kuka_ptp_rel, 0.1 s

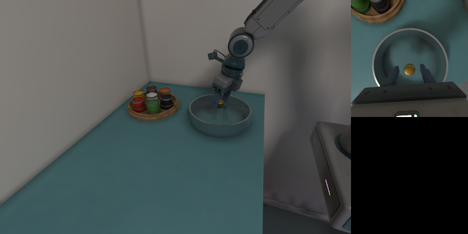R joints 13 16 7 124 -14 27 28, 500 -66 940, 22 -10 -97, -38 -92 1, 57. Torso joints 500. Base. Camera 402 565 1294, 34 -76 -55, -92 -38 -5

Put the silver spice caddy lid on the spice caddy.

; hold
